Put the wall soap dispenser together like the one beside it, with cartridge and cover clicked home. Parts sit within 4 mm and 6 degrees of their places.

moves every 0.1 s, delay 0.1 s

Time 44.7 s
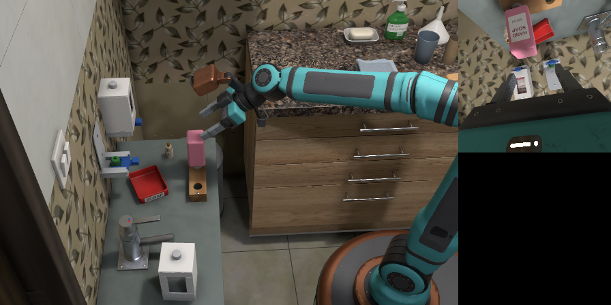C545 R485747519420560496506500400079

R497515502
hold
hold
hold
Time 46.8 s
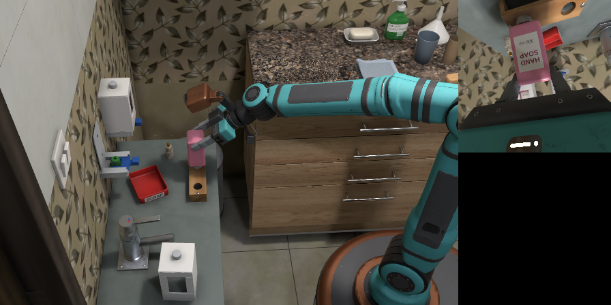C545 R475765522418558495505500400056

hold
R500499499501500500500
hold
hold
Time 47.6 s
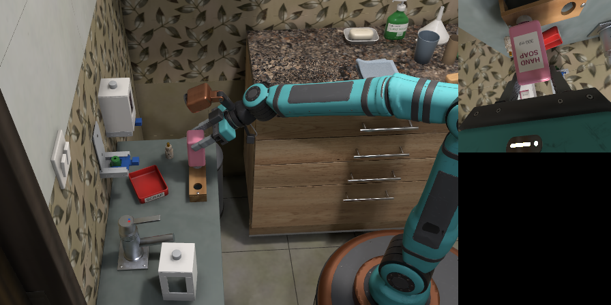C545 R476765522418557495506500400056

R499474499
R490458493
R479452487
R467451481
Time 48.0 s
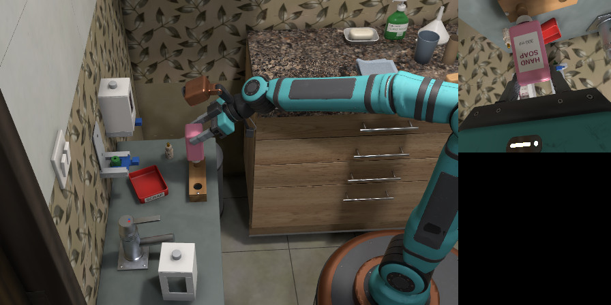C545 R474756521418558496505500400056

R459454477
R456456475
R455457474
R455457474
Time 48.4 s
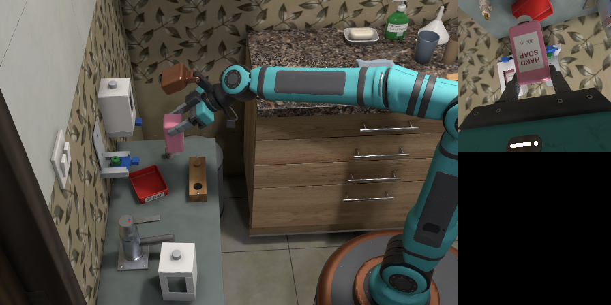C545 R460741514419558496505500400056

R454460474
R450470473
R447483473
R446496477
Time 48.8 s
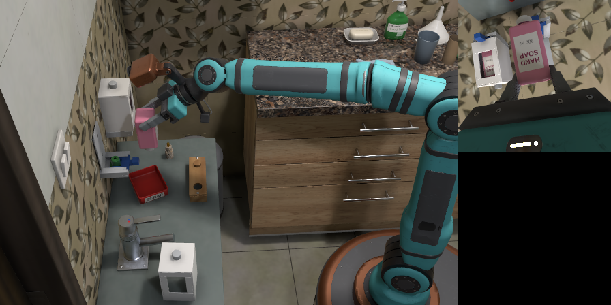C545 R443729505419558496505500400056

R449503484
R459505491
R470504496
R484501499
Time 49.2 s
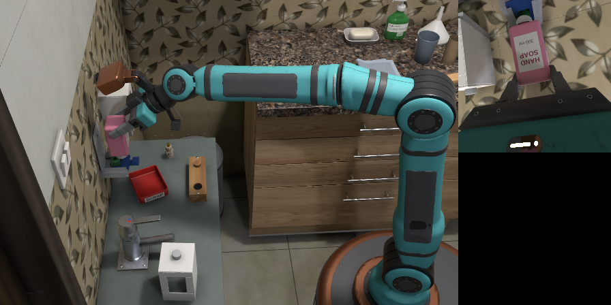C545 R425730499419558496505500400056

R494499500
hold
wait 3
R500501500
R499505500499500500500
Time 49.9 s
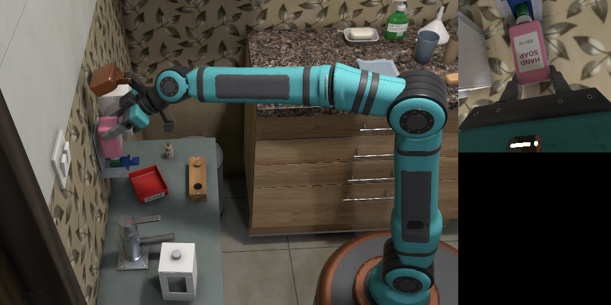C545 R422731499418558496505500400056

R498509500
R499510500
R501509500
R502509499
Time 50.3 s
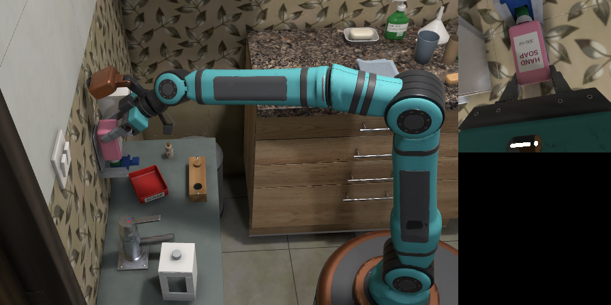C545 R421734499418558495505499400056

R501509499
R500509499
R499513500
R499516500
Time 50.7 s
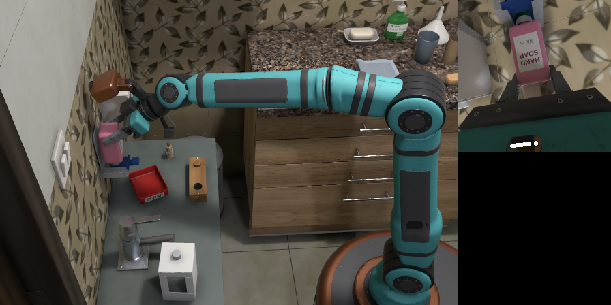C545 R422736499418557496505500400056

R498517500
R498515500
R498510500
R499505500
R499501500
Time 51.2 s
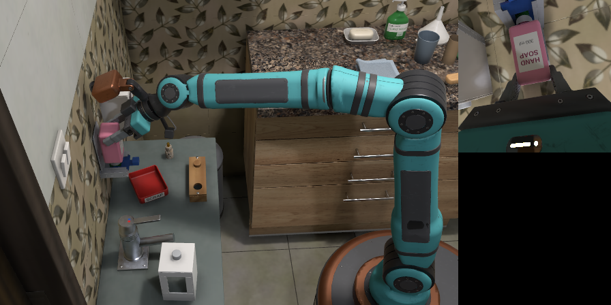C545 R422736499417556495505500400056

R500497499
hold
R501496500
hold
R501496500
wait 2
R501497500
R500498500500500499513
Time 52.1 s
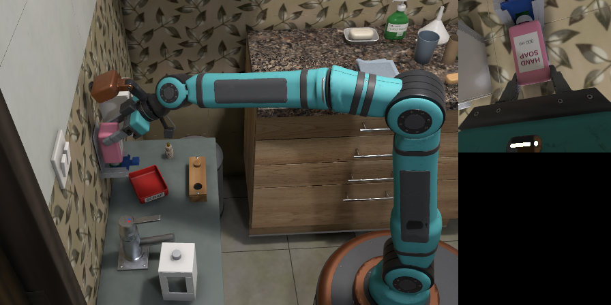C545 R422736499418557495505500400056

hold
hold
hold
R503498500
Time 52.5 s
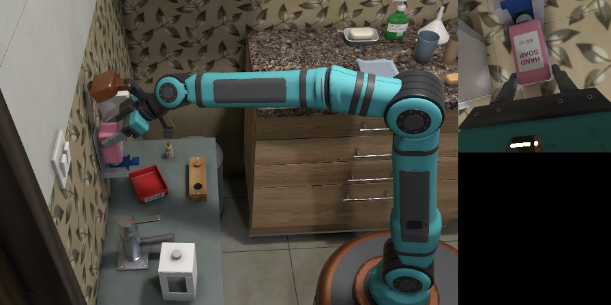C545 R421736499418558495505500400069

R512490500
R523481500500501500500
R536471496499503499500
R543470490499506497500
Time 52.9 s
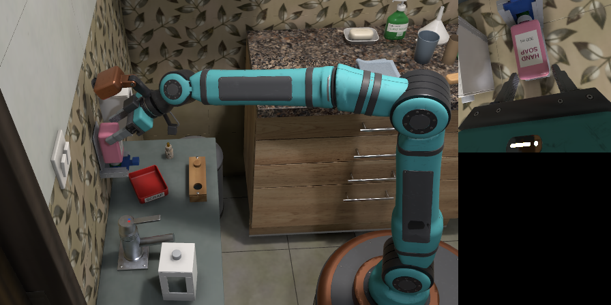C545 R426732499418558496505500400069

R539481478498510494500
R530496467498515492500
R522508460498518490500
R519512458498520490491
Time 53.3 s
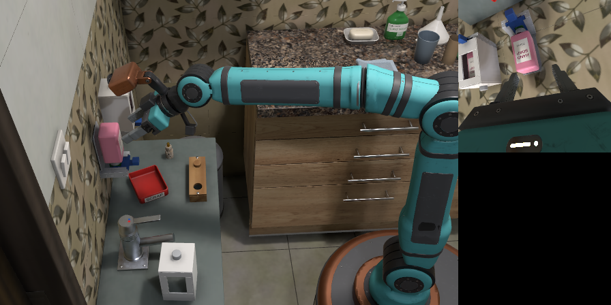C545 R438727491423563505492497400069

R520511458497520490500
R520511457497520491493
R520512457498521492500
R520512456499521493497
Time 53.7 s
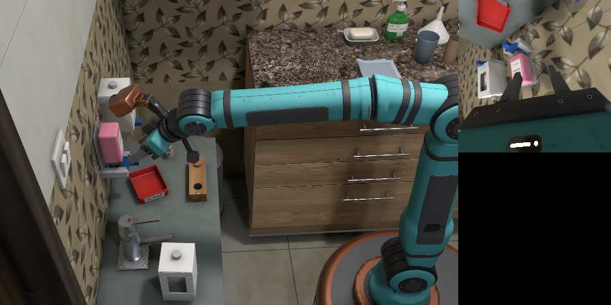C545 R445732477433572520468497405054

R521512455499522494500
R521511455500522495500
R522511454501522496500
R521511454502521498500
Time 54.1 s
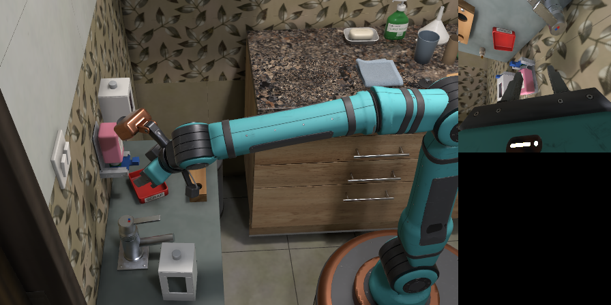C545 R452736461446576536444499417051

R522511454503521500500
R521511455504521501497
R521510456506521502500
R520510457507521503500
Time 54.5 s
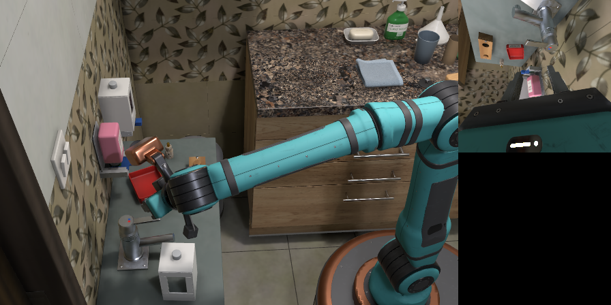C545 R459740445457574551425502434048

R520509458507521504500
R519509458508520505500
R520508459508520505500
R519510460508519505497
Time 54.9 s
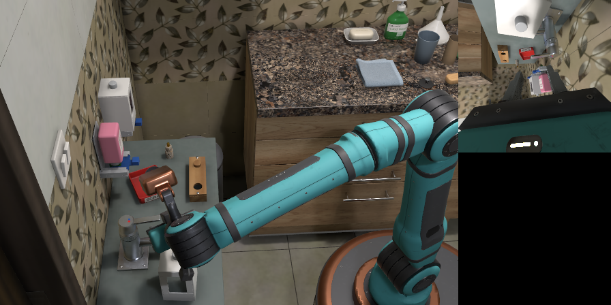C545 R466743430467566567411503454048

R518516466507518505500
R515523474506516504497
R509526488504512502500
R504523500
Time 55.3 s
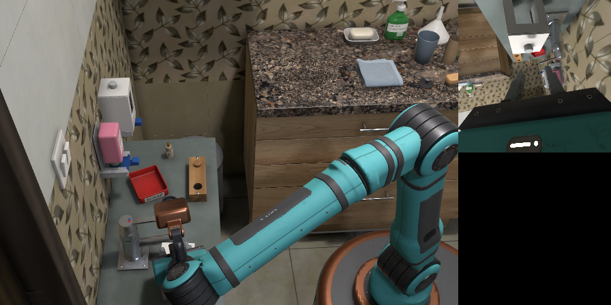C545 R471749418478558578404500474042

R501515505
hold
R501500501500500500500
hold
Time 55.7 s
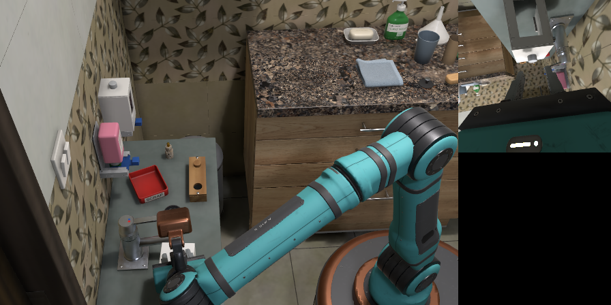C545 R472755419481557580403500477042

R501499501
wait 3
R502498502
hold
hold
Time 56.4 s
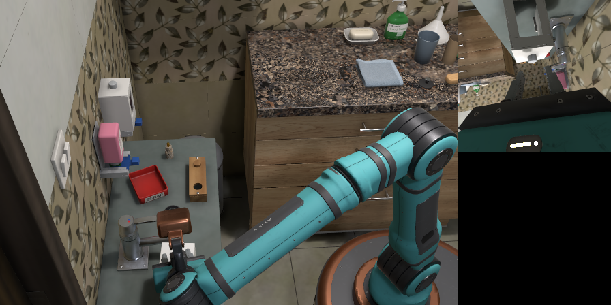C545 R472755419481557580403500477042

R501499501
hold
hold
R500504506500500500497
R499510511500500500496
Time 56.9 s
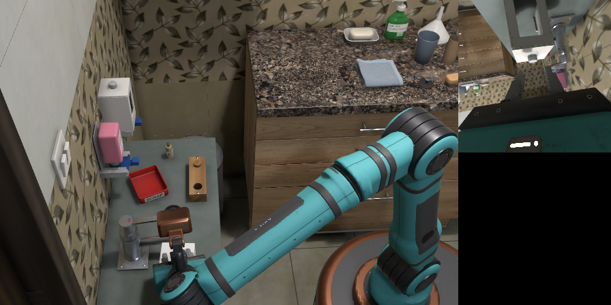C545 R472755419481557580403500477042

R498516516
R498518518
R499516516
R499513513
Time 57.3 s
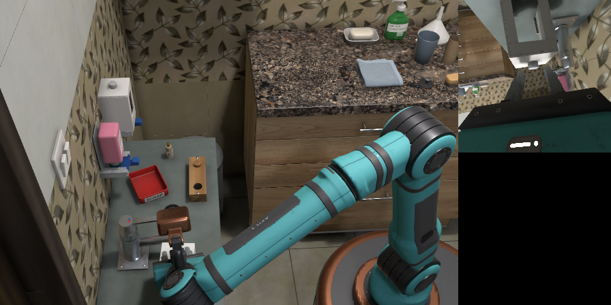C545 R471761424482557580403500477038

R500507508
hold
hold
R501499500500500500462
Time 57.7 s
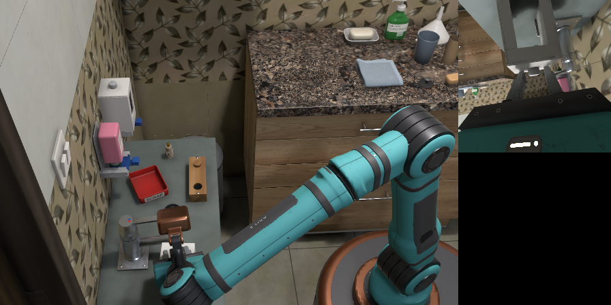C545 R470764427482557580403500477038

hold
R501499501
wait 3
R501485501
R503470502500499500500
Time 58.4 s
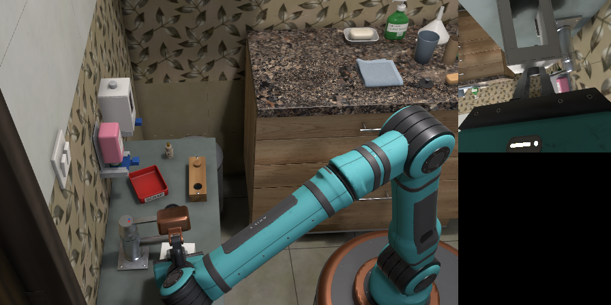C545 R470763427482557580403500477021

R509453509500495501500
R517446517500490501500
R523443525500486501500
R525442528500485500500
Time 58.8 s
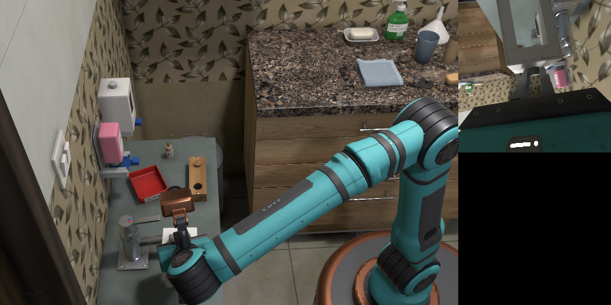C545 R473749430476557578404500470021

R524443529500484500500
R522443529500483500500
R518445532500481501500
R513447534500480501500
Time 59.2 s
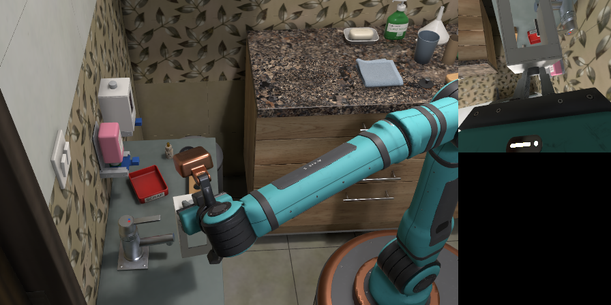C545 R481729440461557572412501452021

R504452536500479501500
R496458536500478500500
R487466536500478500500
R480473535500477501500
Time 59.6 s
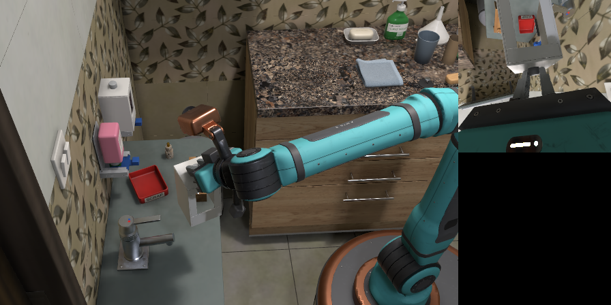C545 R482714452444558560427501432021

R474479534500477501500
R470482534500477501500
R469483533500478501500
R469484534500478501500
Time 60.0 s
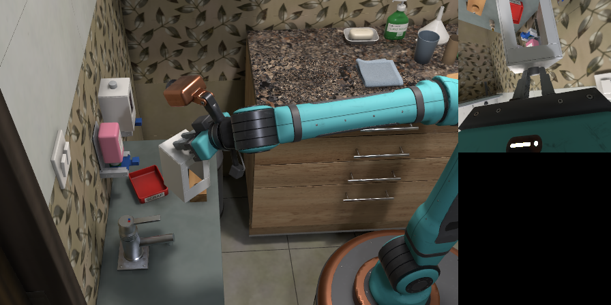C545 R473706464430558542448500414021

R469484533500478501500
R469484534500477500500
R469483534500478500500
R470483534500478501500
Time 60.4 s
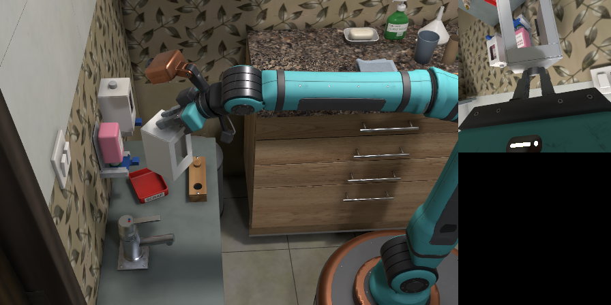C545 R462701476422558522473500404021

R471483533500478501500
R471483533500477501500
R471483533500477501500
R470483533500477501500
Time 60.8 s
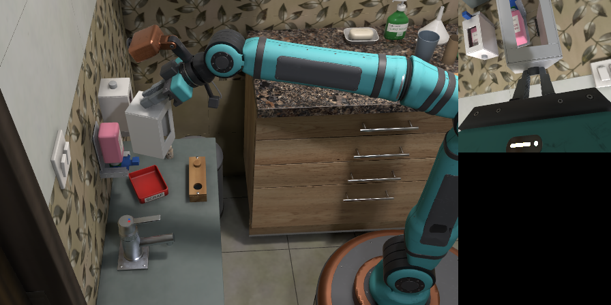C545 R451696487419558500500500400021

R467485531500478501500
R461488527500480501500
R455496519500486501500
R452503510500491501500
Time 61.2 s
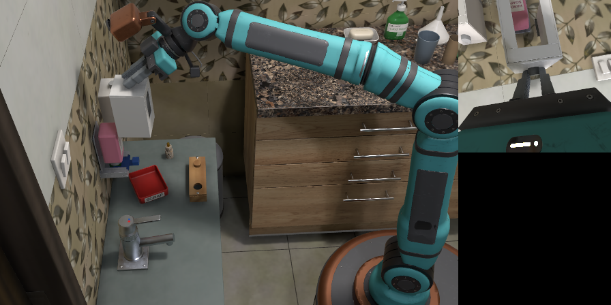C545 R439691498421558480525500403021

R459506502
R468505498
R483502498
hold
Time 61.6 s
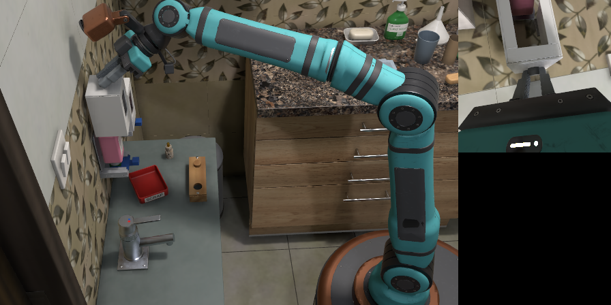C545 R424694499422557475530500405021

hold
hold
hold
R500499499
R500498498
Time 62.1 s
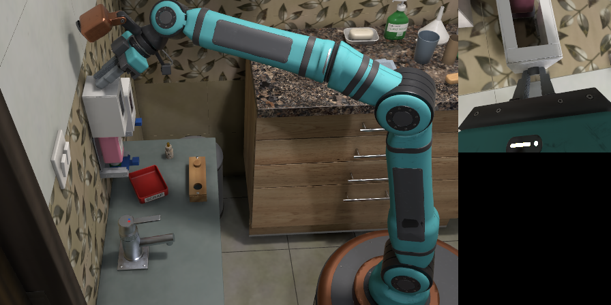C545 R423694499422557475530500405021

R501498497
hold
hold
hold
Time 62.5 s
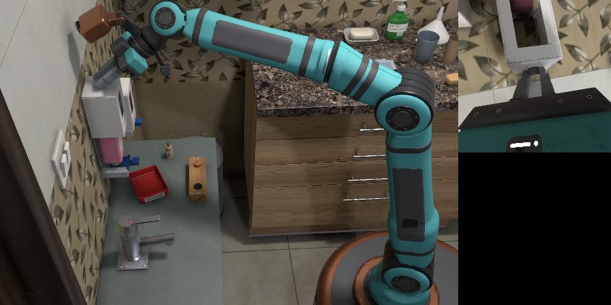C545 R423694499422557475530500405021

R501499500
hold
R499500500
R497500499500499500500
R496502499
R497503499
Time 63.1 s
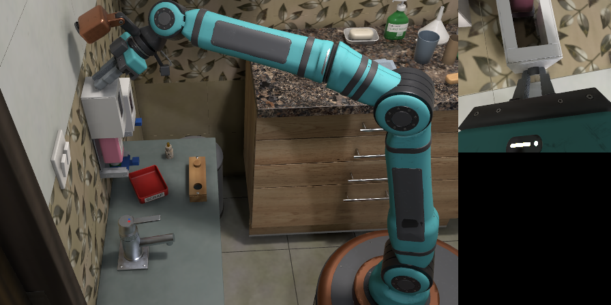C545 R422694499422557475531500405021

R499505499
R501505499
R501506499
R501506500
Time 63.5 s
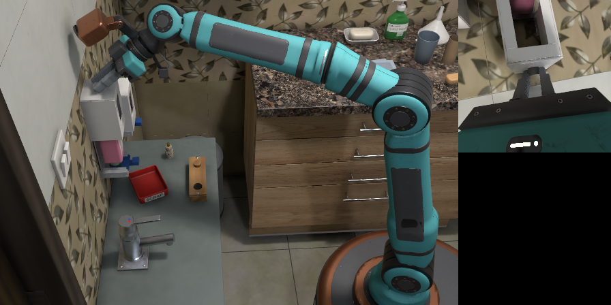C545 R422696499422557475531500405021

R501506500
R501506500
R501505499
R501503499
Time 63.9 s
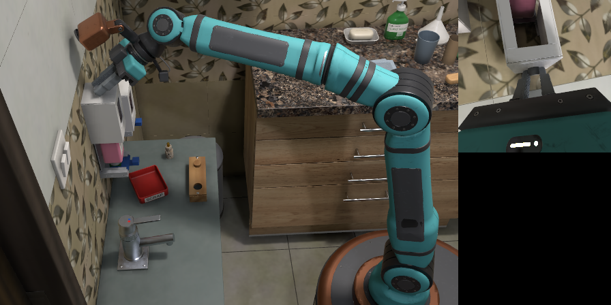C545 R422699499422557475531500405021

hold
hold
hold
R501512500
R501527500
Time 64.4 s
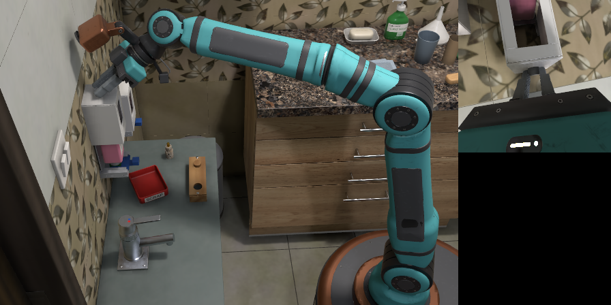C545 R422700499422557475531500405021

R501543500
R502549499
R502548499
R502542499
